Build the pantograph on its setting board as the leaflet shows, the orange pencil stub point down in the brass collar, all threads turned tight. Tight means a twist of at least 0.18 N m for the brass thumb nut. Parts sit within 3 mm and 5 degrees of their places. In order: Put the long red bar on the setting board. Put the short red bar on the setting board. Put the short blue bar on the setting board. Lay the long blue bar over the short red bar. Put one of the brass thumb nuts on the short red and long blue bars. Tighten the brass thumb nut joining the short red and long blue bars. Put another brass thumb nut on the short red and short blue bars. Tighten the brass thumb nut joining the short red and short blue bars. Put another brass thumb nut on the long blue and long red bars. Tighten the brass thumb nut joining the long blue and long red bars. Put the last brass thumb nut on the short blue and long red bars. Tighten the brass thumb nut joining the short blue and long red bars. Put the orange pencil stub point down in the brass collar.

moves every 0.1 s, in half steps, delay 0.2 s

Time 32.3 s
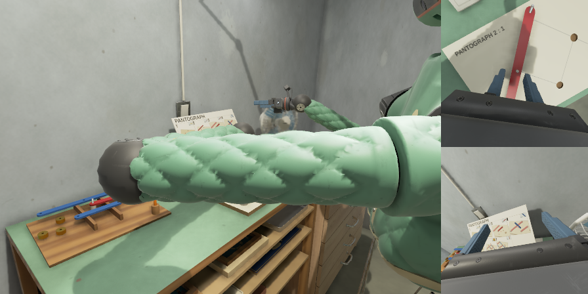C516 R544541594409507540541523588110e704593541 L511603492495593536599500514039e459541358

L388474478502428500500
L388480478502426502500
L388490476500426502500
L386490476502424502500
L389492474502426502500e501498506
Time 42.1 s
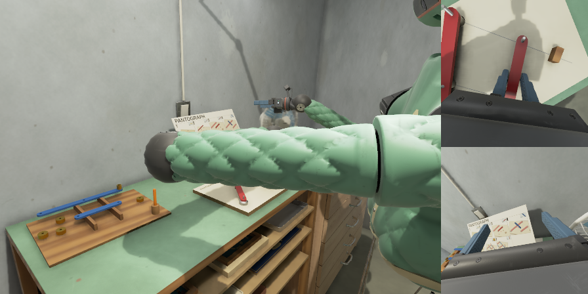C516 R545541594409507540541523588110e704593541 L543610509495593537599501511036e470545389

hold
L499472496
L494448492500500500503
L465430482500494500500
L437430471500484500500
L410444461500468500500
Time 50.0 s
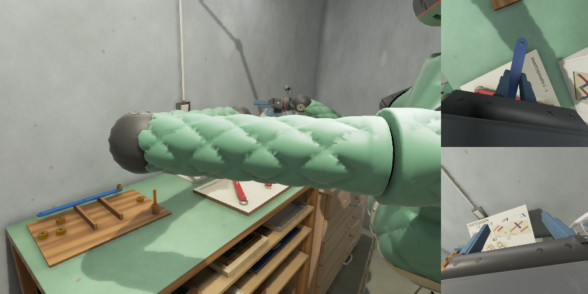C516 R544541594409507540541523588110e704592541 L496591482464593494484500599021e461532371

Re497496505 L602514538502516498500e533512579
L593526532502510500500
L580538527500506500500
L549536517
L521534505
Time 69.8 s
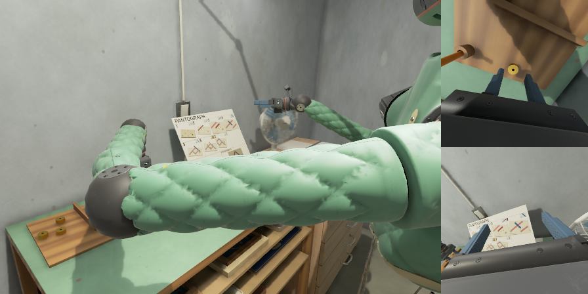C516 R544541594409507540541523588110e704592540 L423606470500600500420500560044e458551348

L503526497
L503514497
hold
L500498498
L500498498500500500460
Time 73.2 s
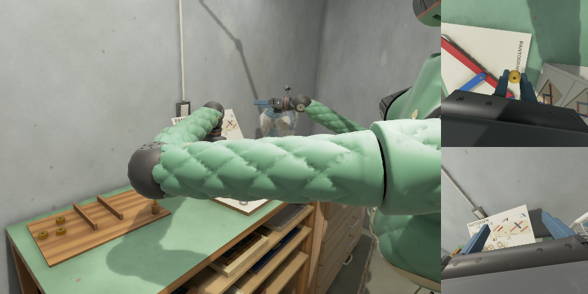C516 R544541594409507540541523588110e704592541 L492593502500600500435500576023e465549377

L602492546500508498500
L602494546500510500500
L600494546500510500500
L602496546502508500500
L600504546502508500500
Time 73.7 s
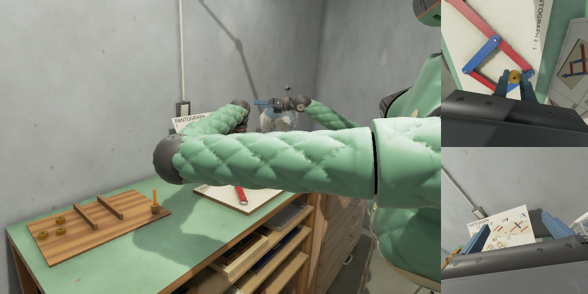C516 R545541594409507540541523588110e704592541 L518592515500600499441501581023e473548395

L593516542
L580528535
L551534520
L521534507
L502524498
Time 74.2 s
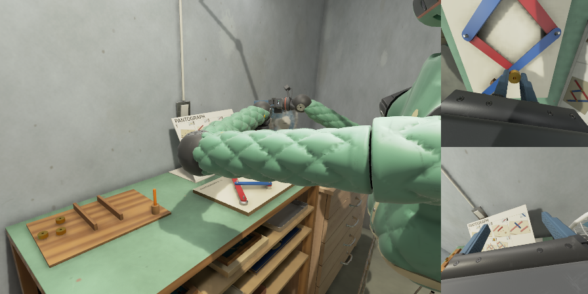C516 R545541594409507540541523588110e704592541 L541597526500600500445500583023e484550411

L501512496
hold
L500498498
L500498498
hold
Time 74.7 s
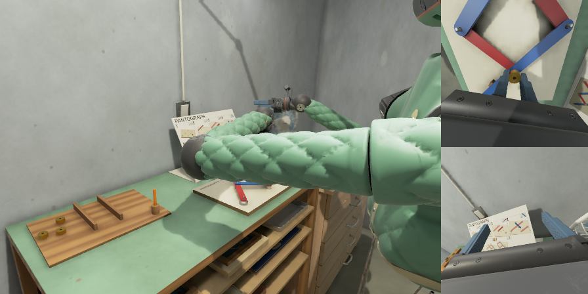C516 R544541594409507540541523588110e704592541 L542602526500600500444500583023e486553412

hold
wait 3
L503498497
L503502497
L501504496
L500504498
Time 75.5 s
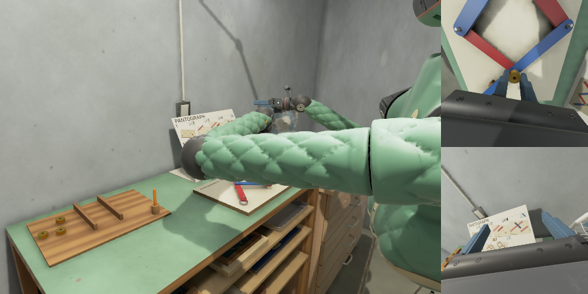C516 R545541594409507540541523588110e704592541 L542602526500600500444500583023e486553412

L500504498
L500504498
L501504496
L501504496
hold
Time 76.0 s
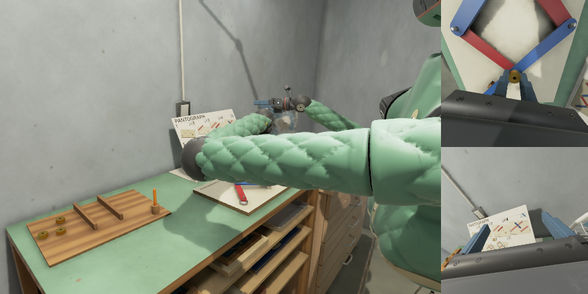C516 R544541594409507540541523588110e704592541 L542604526500600500445500583023e486554412

hold
hold
L503498497500548500500
L503498497500594500500
L500496498500614500500
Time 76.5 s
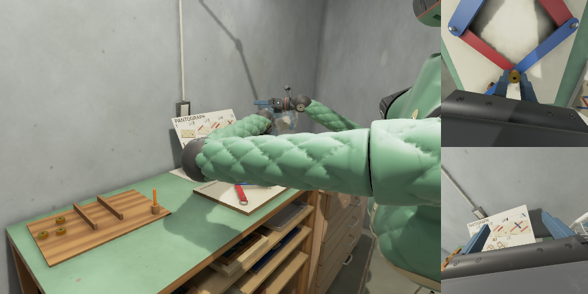C516 R544541594409507540541523588110e704592541 L542605526500600500444500583023e486555412

L500496498500618500500
L500496498500616500500
L501496496500616500500
L501496496500618500500
L501496496500618500500
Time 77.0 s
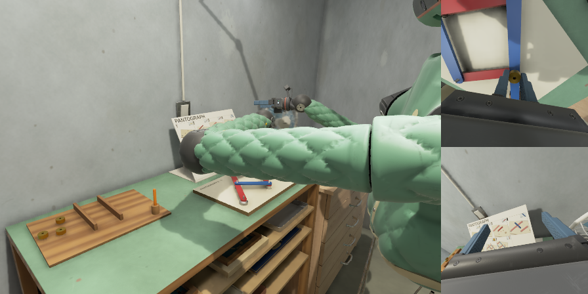C516 R544541594409507540541523588110e704592541 L542605526500600500533500594023e485549412

L500496498500618500500
L500496498500618500500e508492512
L503496497500618500500
L503496497500620500500
L500496498500616500500
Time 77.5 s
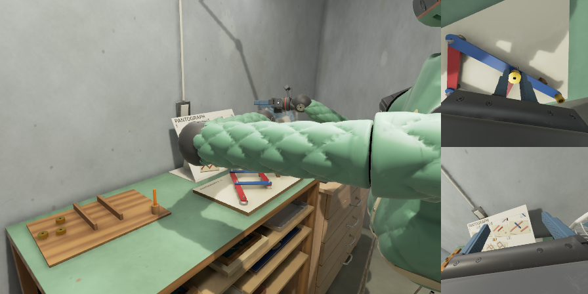C516 R545541594409507540541523588110e704592541 L542605526500600500598500520023e484544413

L500496498500618500500
L501496496500620500500
L501498496500618500500
L501496496500616500500
L500496498500616500500
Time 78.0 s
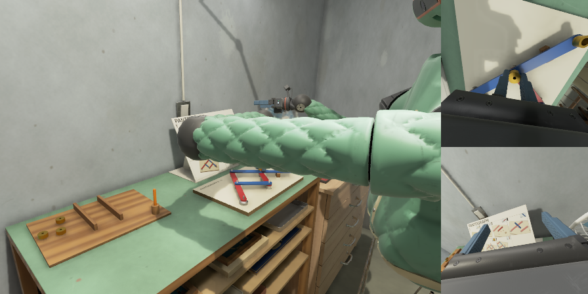C516 R544541594409507540541523588110e704592541 L542605526500600500565500424023e484540413

L500496498500618500500
L500498498500618500500e509504512
L503498497500616500500
L503498497500616500500
L503496497502616500500
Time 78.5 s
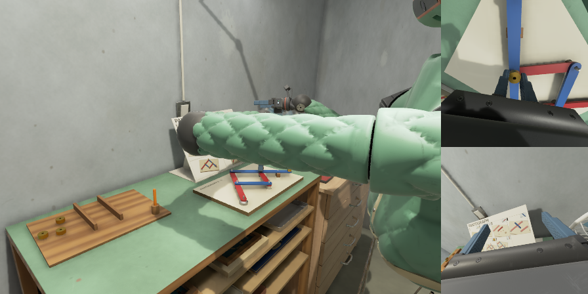C516 R545541594409507540541523588110e704592541 L542605526500600500468500405023e484538413

L500496498502616500500
L500498498502620500500
L500498498500612500500
L500498498502572500500
L501496496502528500500
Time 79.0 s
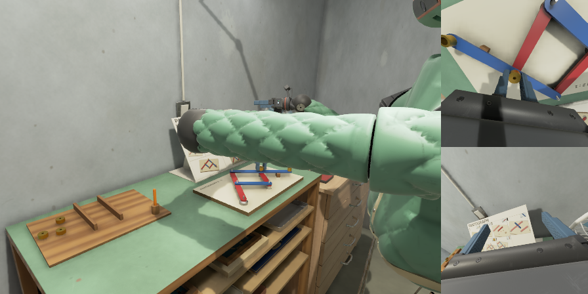C516 R545541594409507540541523588110e704592541 L542605526500600500402500479023e484536414

hold
hold
L500498498500454500511
L500498498500408500500
L502496498500384500500
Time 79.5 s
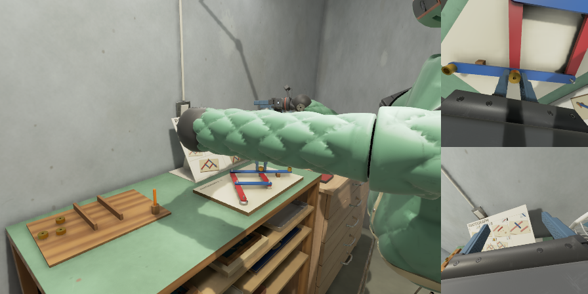C516 R544541594409507540541523588110e704592541 L542605526500600500401500510023e484535414

L502496498500382500500e507520506
L502496498500382500500
L501498496500384500500
L501498496500382500500
L501498496500382502500
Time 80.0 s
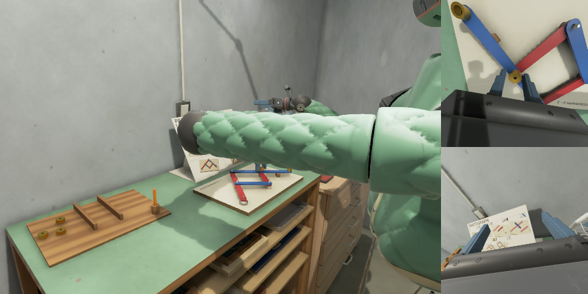C516 R545541594409507540541523588110e704592541 L542605526500600500432500427034e484537414

L500496498500384502500
L502496498502382500500e508522508
L500496498502382500500
L501496496500384500500
L501496496500382500500
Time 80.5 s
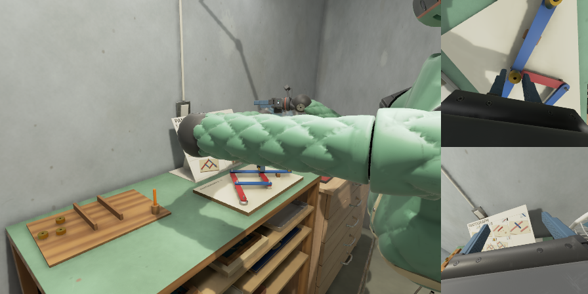C516 R545541594409507540541523588110e704592541 L542605526500600500530500405034e484539413

L503498497500380500500
L500498498500382500500
L500496498500384500500
L500496498500384502500
L503496497500384502500e510524509
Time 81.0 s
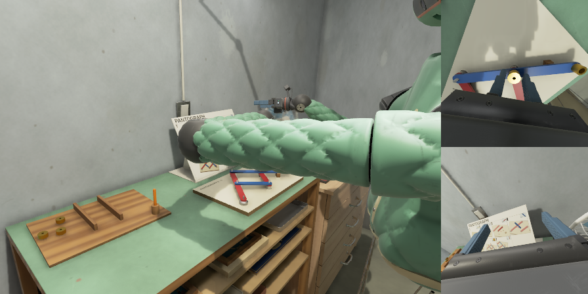C516 R545541594409507540541523588110e704592541 L542605526500600500597500477034e484542413

L503498497500384500500
L501498496500382500500
L498496498500382500500
L500496498500382500500
L502498498500382500500
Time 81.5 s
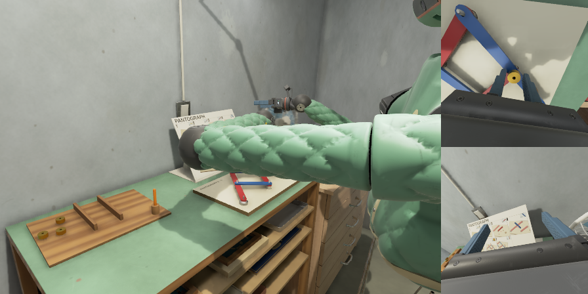C516 R544541594409507540541523588110e704592541 L542605526500600500569500572034e485547413

L503498497500398502466
L501496496500474502500
L500496498500558500500
L500496498500608500500
L500496498500618500500
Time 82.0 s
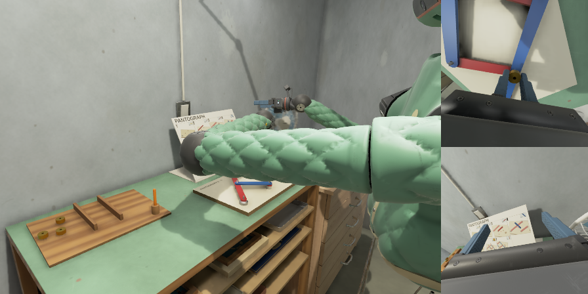C516 R544541594409507540541523588110e704592541 L542605526500600500496500600024e485550412

L503496497500618500500e506490510
L501496496500618500500
L501496496500616500500
L500496498500618500500
L502496498500618498500
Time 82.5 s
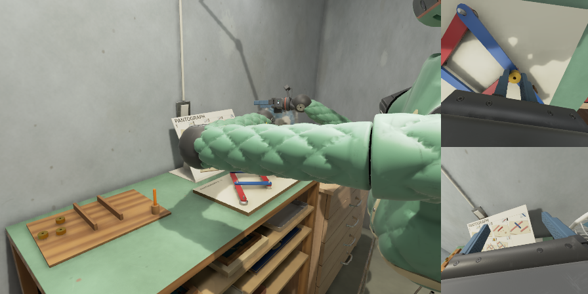C516 R544541594409507540541523588110e704592541 L542605526500600499582500558023e485546413

L502496498500618498500
L501496496500616500500
L501496496500618500500
L500496498500618500500
L500496498500618500500
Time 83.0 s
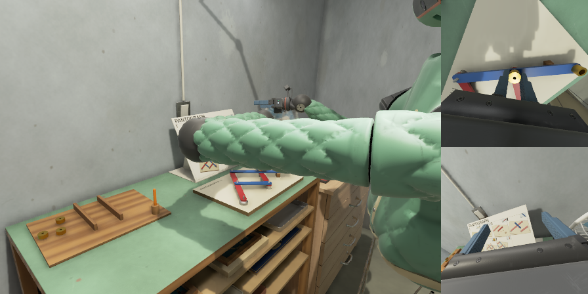C516 R544541594409507540541523588110e704592541 L542605526500600500591500459023e484541413

L500496498500618500500e506500508
L501496496500618500500
L501496496500620500500
L500496498500620500500
L500496498500618500500
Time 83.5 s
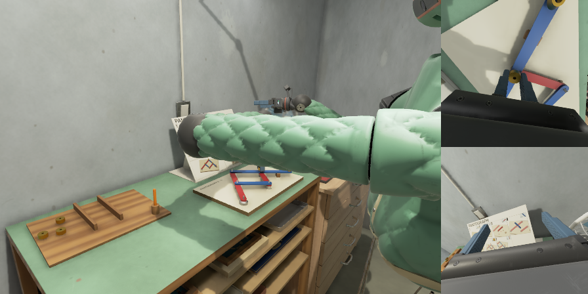C516 R545541594409507540541523588110e704592541 L542605526500600500511500401023e484539413

L503496497500618500500
L503496497500620500500
L501498496500616500500
L500496498500618500500
L500496498500610500500
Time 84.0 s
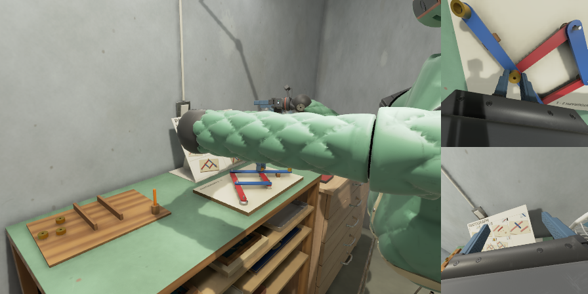C516 R545541594409507540541523588110e704592541 L542605526500600500419500441023e484536413

L500496498500572500500
hold
hold
hold
L503496497500454502511
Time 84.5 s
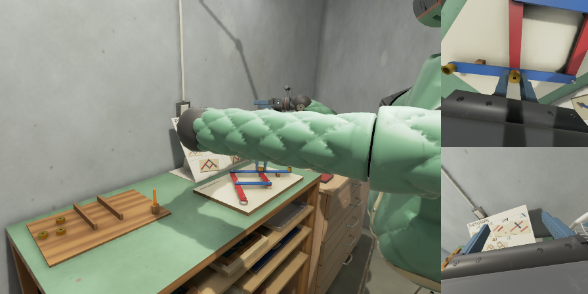C516 R544541594409507540541523588110e704592541 L542605526500600500401500510023e484535414

L503496497500408502500e508518508
L503496497500384500500
L501496496500380500500
L501498496500382500500
L500498498500384500500
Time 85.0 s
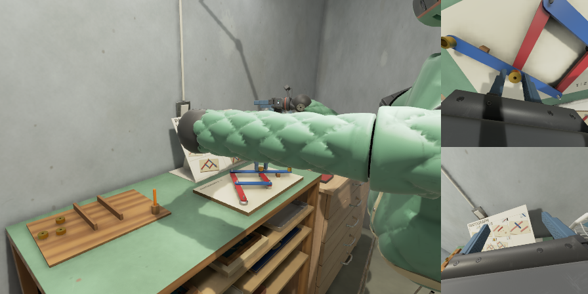C516 R545541594409507540541523588110e704592541 L542605526500600500408500461034e484536414

L500498498500382500500
L500496498500382500500
L503496497500382500500
L501496496502380500500
L500496498502382500500
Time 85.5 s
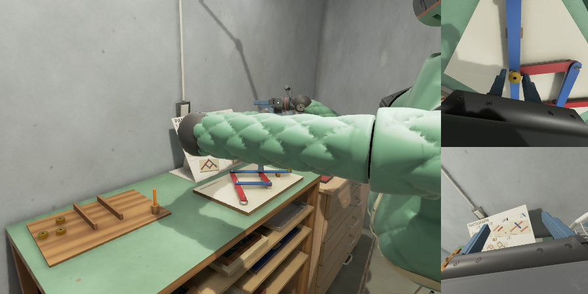C516 R545541594409507540541523588110e704592541 L542605526500600499487499401034e484538414

L500496498500382500500
L502496498500384500500e510520510
L503498497500384500500
L503498497500380500500
L501496496500382500500
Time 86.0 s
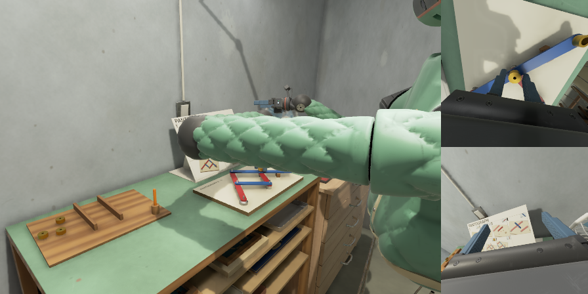C516 R544541594409507540541523588110e704592541 L542605526500600500579500439034e484540413

L500496498500382500500
L500496498500382500500e509524506
L500496498500382500500
L501498496500382500500
L501498496500384502500
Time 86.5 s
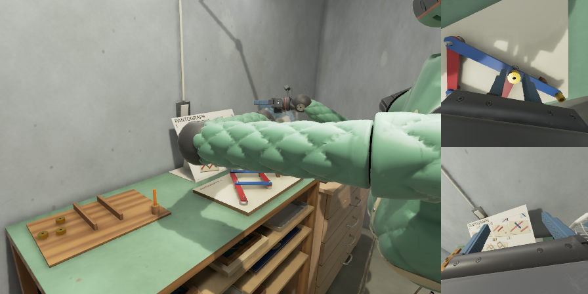C516 R545541594409507540541523588110e704592541 L542605526501600500593499538034e484544413

L500496498500380502500
L502496498500382500500e512528509
L503498497500398500466
L501498496500476500500
L500496498500560500500
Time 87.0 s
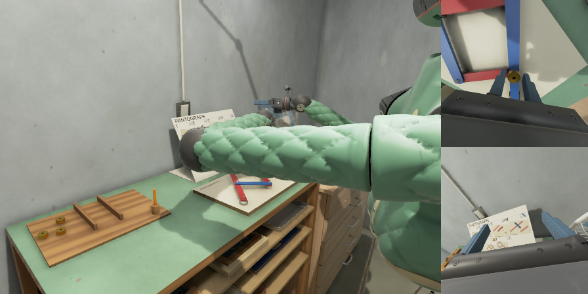C516 R545541594409507540541523588110e704592541 L542605526500600500513500599034e485549412

L500496498500608500500
L500496498502618500500
L501496496502618500500
L501496496500618500500
L500498498500620500500
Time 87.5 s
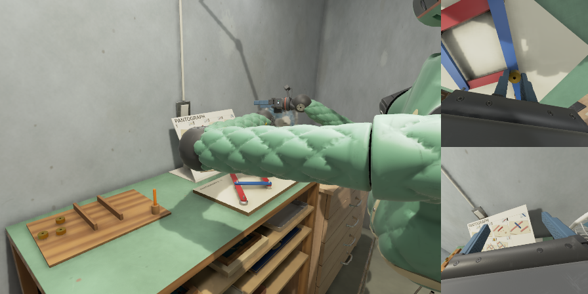C516 R545541594409507540541523588110e704592541 L542605526500600500552500586024e485547413

L502496498500616500500
L503496497500618500500
L501496496500616500500e506500508
L500496498500618500500
L500498498500618500500
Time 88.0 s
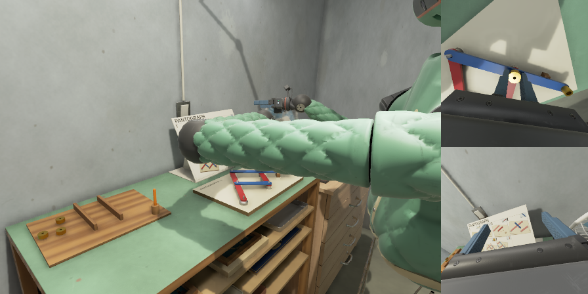C516 R544541594409507540541523588110e704592541 L542605526500600500600500499024e484542413

L500496498500618500500
L501496496500618498500
L501496496500618500500
L501496496500618500500
L502496498500618500500
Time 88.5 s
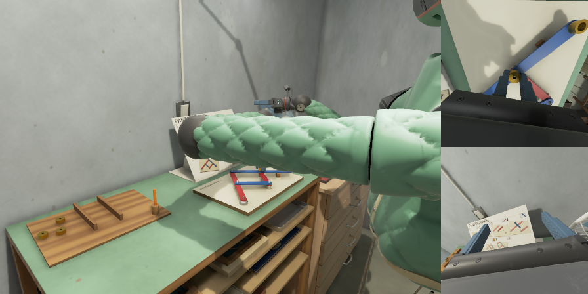C516 R545541594409507540541523588110e704592541 L542605526500600500550500413024e484540413

L500496498500620500500
L500496498500618500500
L501496496500620500500
L503498497500620500500
L501498496500616500500
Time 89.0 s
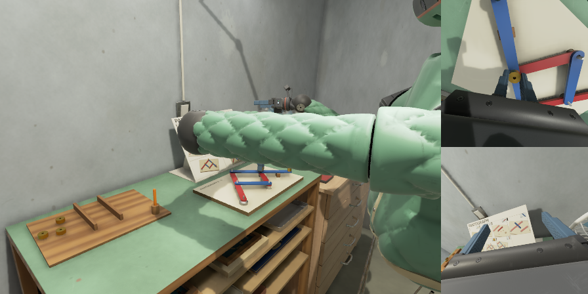C516 R545541594409507540541523588110e704592541 L542605526500600500451500413024e484537414

L500496498500616500500
L500496498500608502500e509506512
L500496498500574502500
hold
hold
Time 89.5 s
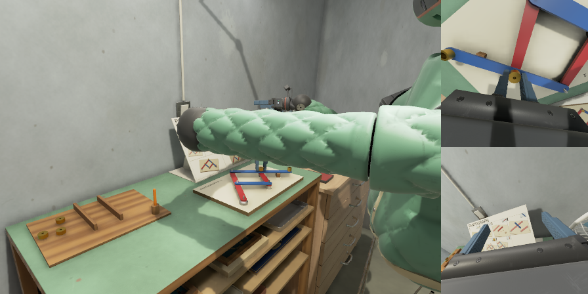C516 R545541594409507540541523588110e704592541 L542605526500600500400500497024e484535414

hold
L503496497500454500511
L503496497500408500500
L501496496500382500500
L500498498500382500500
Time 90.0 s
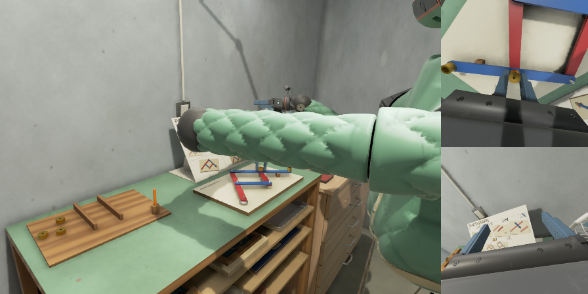C516 R544541594409507540541523588110e704592541 L542605526499600500400499501024e484535414

L500498498500382500500
L503498497500384500500
L501496496502384500500
L501496496502384500500e507524506
L501496496500382500500
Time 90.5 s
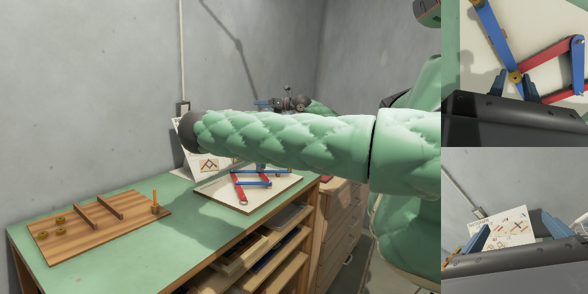C516 R544541594409507540541523588110e704592541 L542605526500600499449499414035e484537414

L503498497500382500500
L500498498500384500500
L502498498500382500500
L500498498500380500500
L502496498502382502500
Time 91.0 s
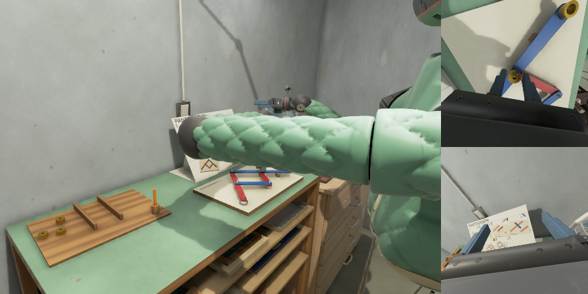C516 R545541594409507540541523588110e704592541 L542605526500600499548499412035e484540413

L501496496500380502500
L501496496500384500500
L500498498500382500500
L500496498502382500500
L502496498500382500500e510526509
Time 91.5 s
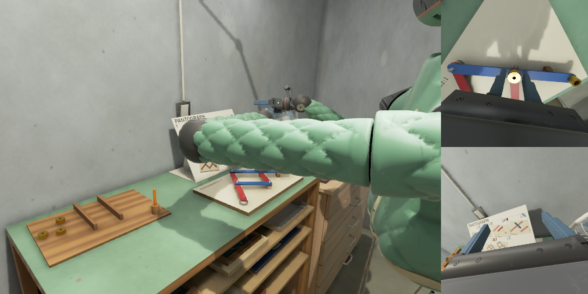C516 R545541594409507540541523588110e704592541 L542605526500600499600500497035e484543413

L501496496500384500500
L501498496500382500500
L500496498500384502500
L502498498500380500500
L503498497500396500466
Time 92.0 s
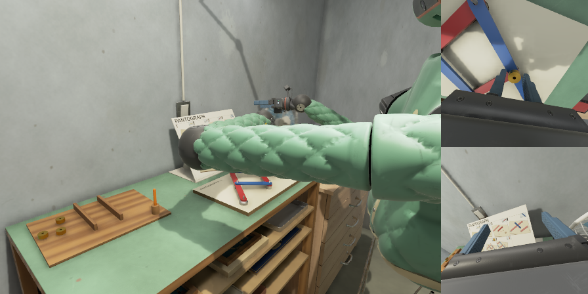C516 R544541594409507540541523588110e704592541 L542605526500600500553500585035e485547412

L501498496500476500500
L500496498500560500500
L500496498500606500500e508490512
L501496496500618500500
L501496496500618500500
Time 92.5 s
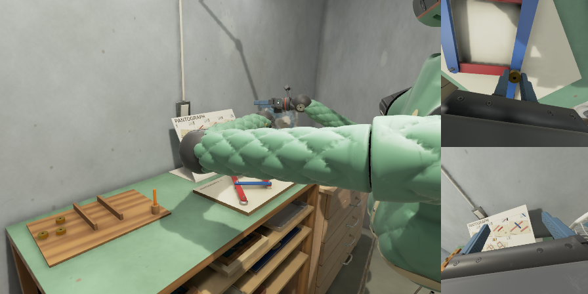C516 R544541594409507540541523588110e704592541 L542605526500600500512500599024e485549412

L500496498500620500500
L500496498500616500500
L500496498502616500500
L501496496502618500500
L501496496500618500500
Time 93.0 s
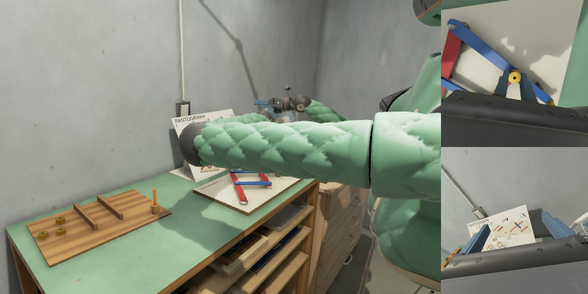C516 R545541594409507540541523588110e704592541 L542605526500600499592500540023e485544413

L502496498500618500500
L502496498500618500500e508500510
L501496496500618500500
L501496496500618500500
L500496498500616500500
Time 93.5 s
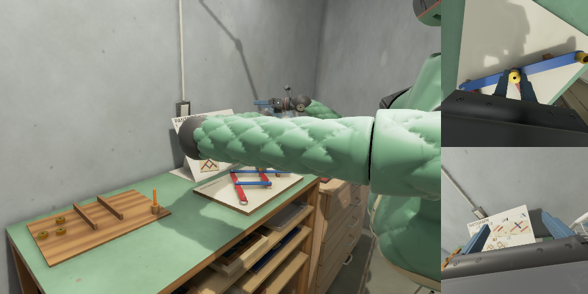C516 R545541594409507540541523588110e704592541 L542605526500600500581500441023e484540413

L502496498500618500500
L500496498500618500500
L501496496500616500500
L501496496500616500500
L501496496500618500500
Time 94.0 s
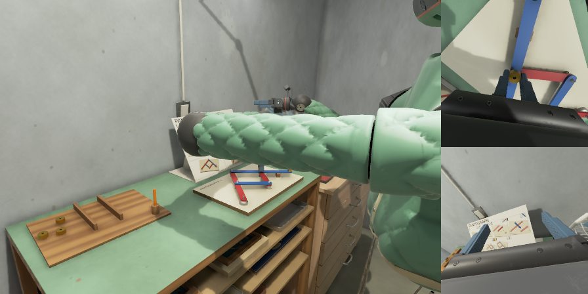C516 R544541594409507540541523588110e704592541 L542605526500600500489500401023e484538414

L500496498500618500500
L502496498500618500500
L502496498500616500500
L501496496500610500500
L501496496500570500500
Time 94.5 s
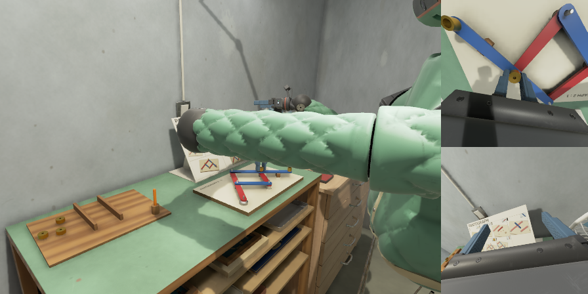C516 R544541594409507540541523588110e704592541 L542606526500600500409500459023e484535414

hold
L500496498500506502500
hold
hold
L501496496500452500511e508516510
